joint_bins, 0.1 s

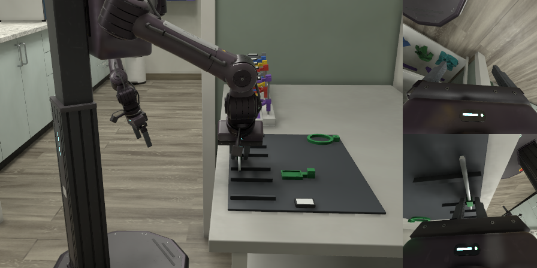R joints 93 126 -119 98 -61 30 4, 200 -503 843, 30 49 -82, -85 53 0, 23. L joints 43 64 -127 111 11 -43 97, 220 268 638, 30 0 -96, 0 100 0, 110. Torso joints 735. Base. Camera -431 -1476 1305, 44 83 -33, 88 -47 -1

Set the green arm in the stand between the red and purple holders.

128 128 128 128 128 128 128 0 128 128 128 128 128 128 128 255 128 128 128 128
